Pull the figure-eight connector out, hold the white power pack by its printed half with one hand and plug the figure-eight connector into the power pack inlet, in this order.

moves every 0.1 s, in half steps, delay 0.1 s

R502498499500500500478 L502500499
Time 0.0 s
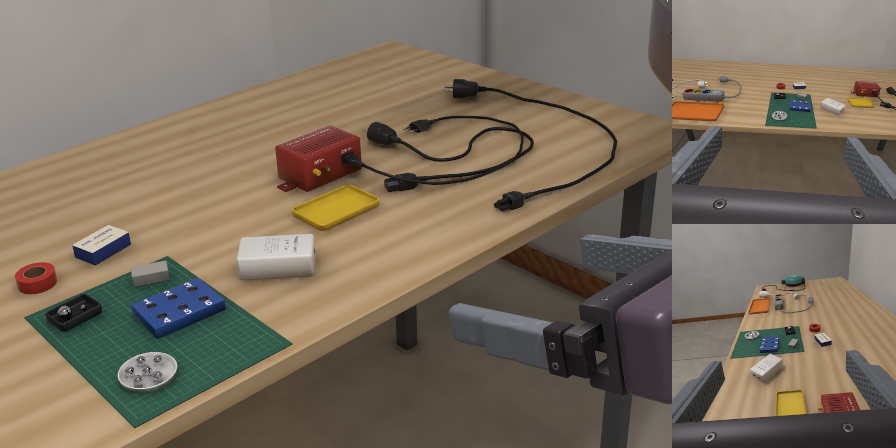C529 R524591598424521438437501578110e625529593 L522580368438527574577504564110e622514353

R495508489500502497500
R483522475501506492500
R467538460501510484500
R454552445501512480500
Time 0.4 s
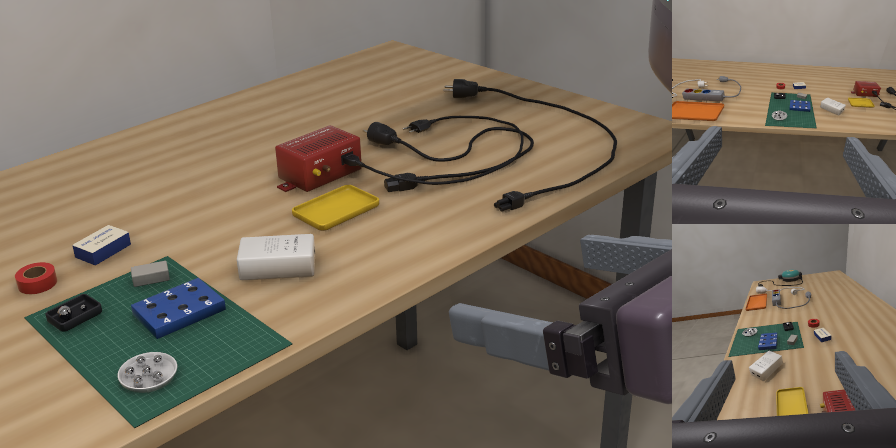C529 R521595595423525441440504580088e623527593 L522580368438527574577504564110e622514353

R451558437501514477500
R450560435503514476500
R451560437503514476500 L503498500
R452558436501516477500
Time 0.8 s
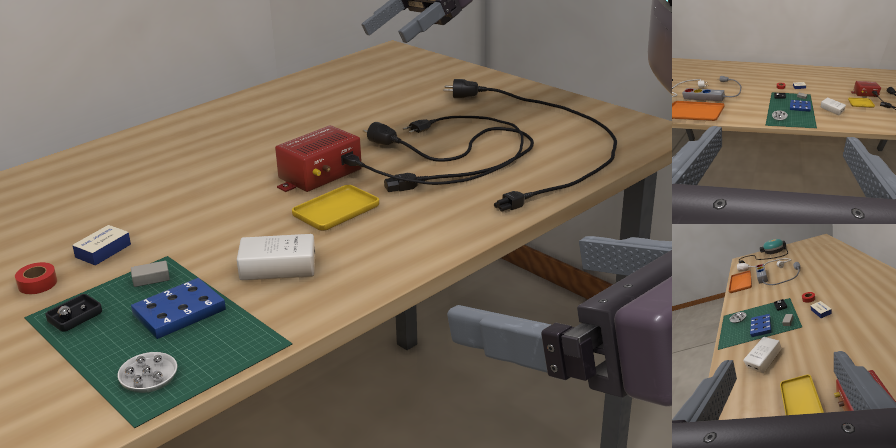C529 R509608581423539449450513586088e615524595 L522580368438527574577504564110e622514353

R453558437501516477500
R452558439503514476500
R451558437503514476500
R453558437501514477500
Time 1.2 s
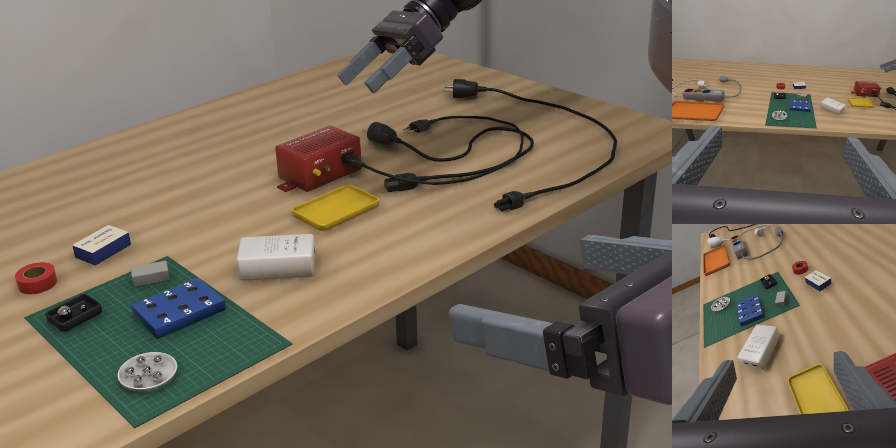C529 R498622567426553458463520591088e605530599 L522580368438527574577504564110e622514353

R453558437501514477500
R452558439503516476500
R452558436503516476500
R453558437501514477500
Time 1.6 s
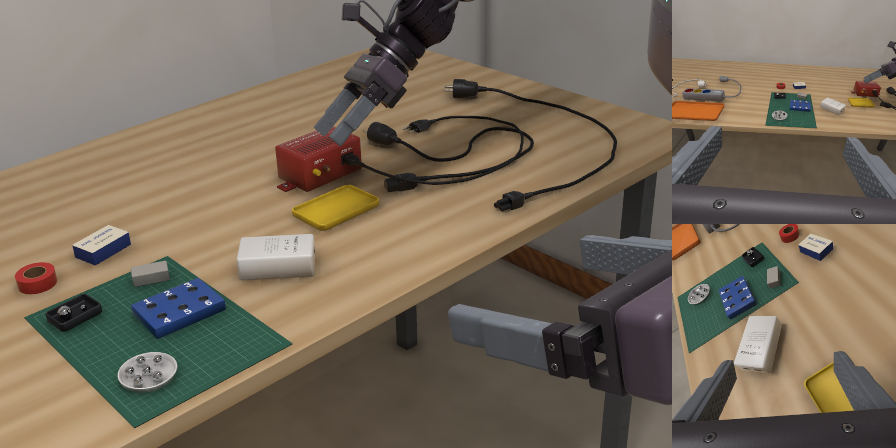C529 R487635552433566467478524594088e592545603 L522580368438527574577504564110e622514353

R453556437501514477500
R453556437503514476500
R457552442502514479500e413566463
R464544449502512482500
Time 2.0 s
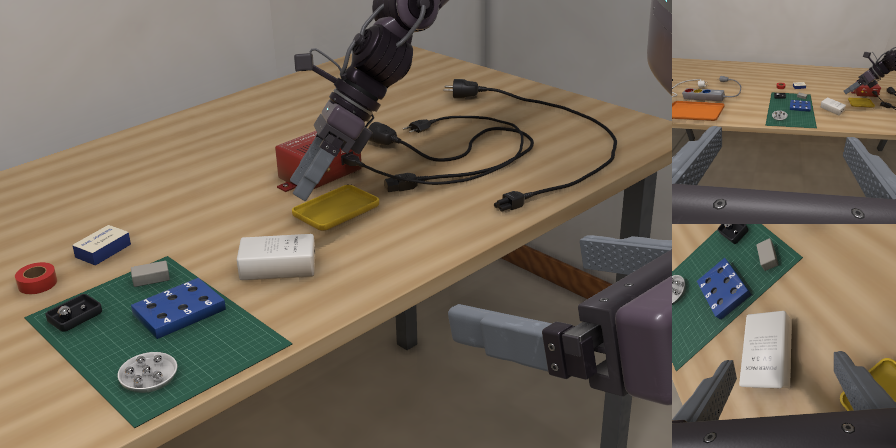C529 R475649538442578474492526596088e574563599 L522580368438527574577504564110e622514354

R472532461501508484500
R482524471500506490500
R491514484501504494500
R499504496500502497500
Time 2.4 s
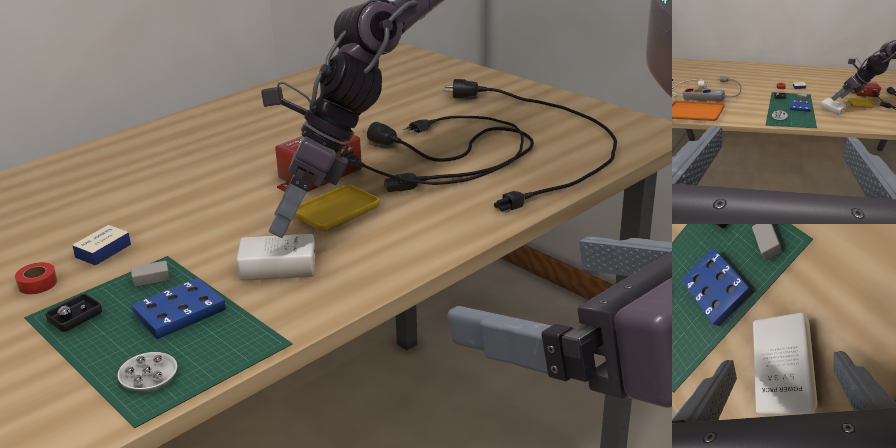C529 R469656530449583478501526597088e561572592 L522580368438527574577504564110e622514354

hold
hold
R501500502
hold
hold
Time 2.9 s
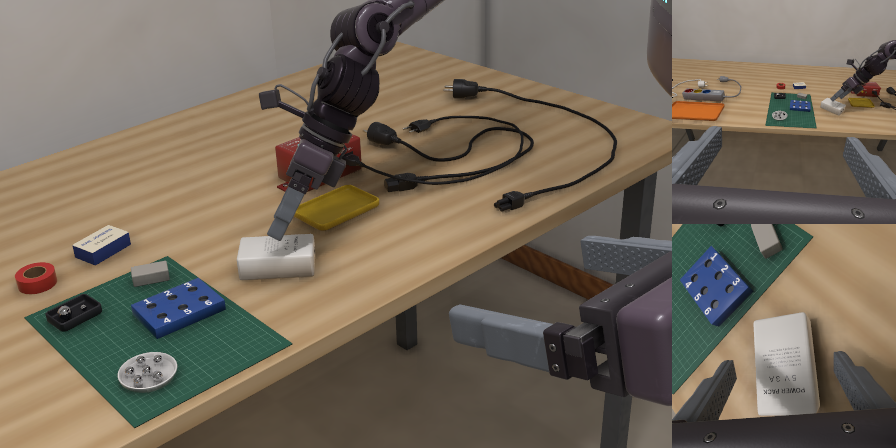C529 R469656529450584479502526597088e560573591 L522580368438527574577504564110e622514354

R502500503
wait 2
R503498500500500500496
R501500502
R497504500
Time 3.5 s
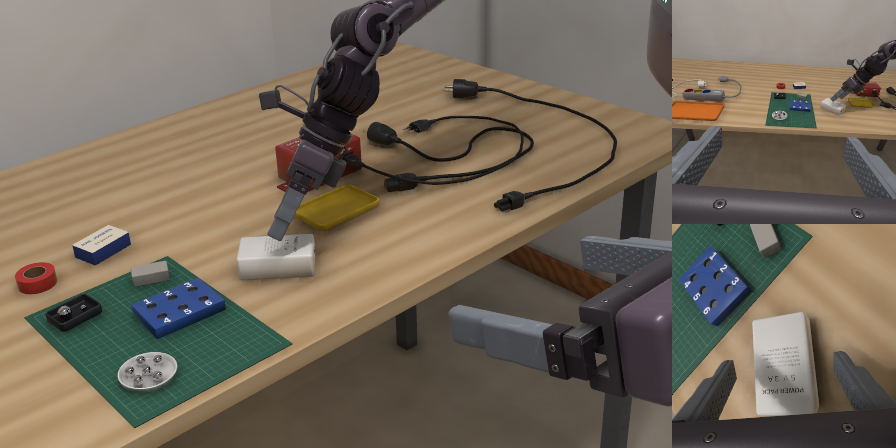C529 R469656530450584479502526597088e560573591 L522580368438527574577504564110e622514354

R496508498
R496510498
R496508498
R497508500
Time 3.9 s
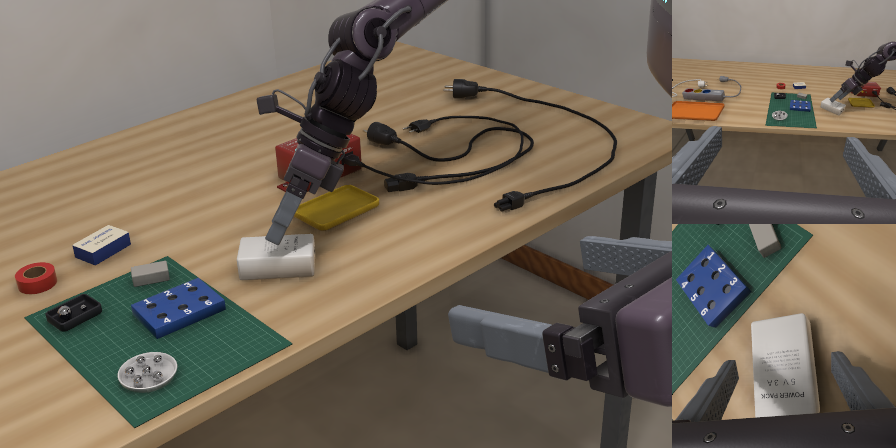C529 R468658529450584479502526597084e559574590 L522580368438527574577504564110e622514354

R497508500
R496508498
R496506498
R497508500
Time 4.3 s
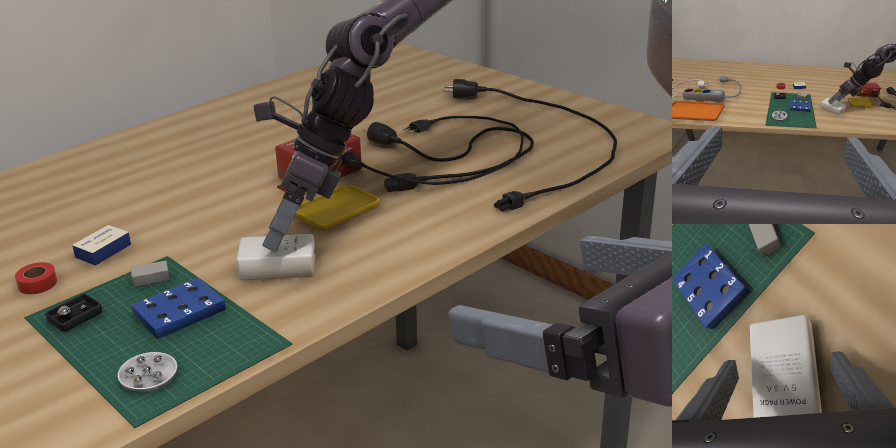C529 R467660529450584479502526597084e558575589 L522580368438527574577504564110e622514354

R496508498
R496508498
R496508501
R496508501
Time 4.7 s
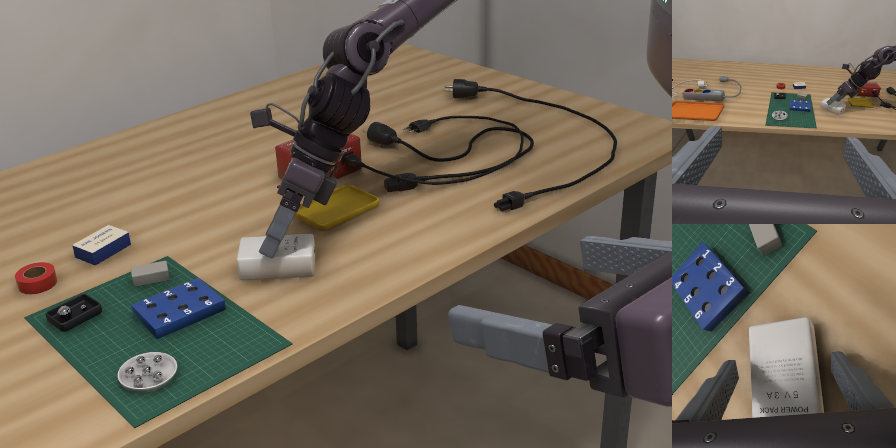C529 R466662528450584479502526597084e556577587 L522580368438527574577504564110e622514354

R496506498
R496508498
R497508500
R497508500
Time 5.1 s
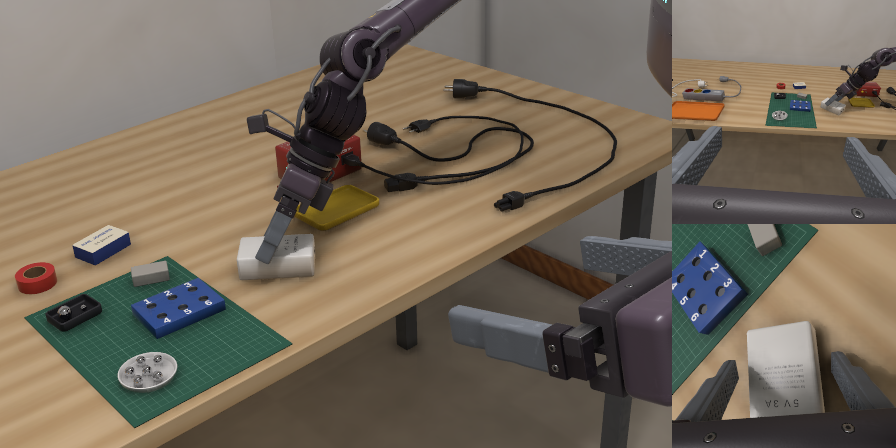C529 R464664528450584479502526597084e555578586 L522580368438527574577504564110e622514354

hold
R501500502498500501500
R503498500
hold
